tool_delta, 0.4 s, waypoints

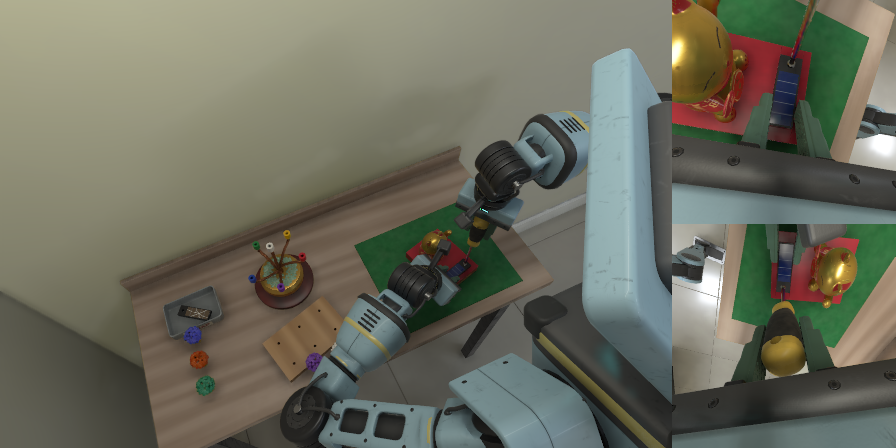R 247 794 473, 2 100 2, -83 0 56, 33. L 203 943 437, 53 73 43, 61 2 -79, 25. Base. Camera 1769, -6 84 53, 100 7 0

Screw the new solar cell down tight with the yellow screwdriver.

R499501495498499475482 L500501501500500500494
